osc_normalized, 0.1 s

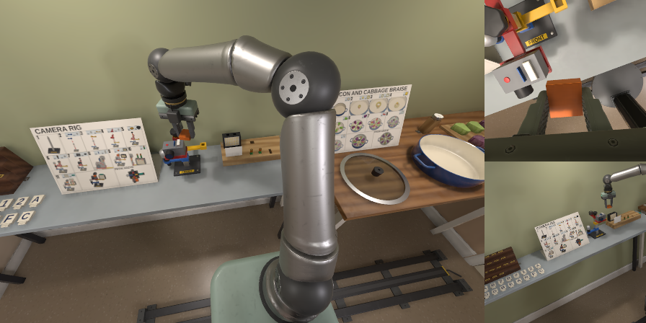R 510 249 308, 0 0 -100, -30 -95 0, 37. Base. Camera 8 137 721, 64 -11 -76, -17 -99 0

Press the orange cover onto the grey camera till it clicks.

[0.051, 0.083, -0.030, -0.001, 0.001, 0.107, 0.51, 0.000, 0.000, 0.000]
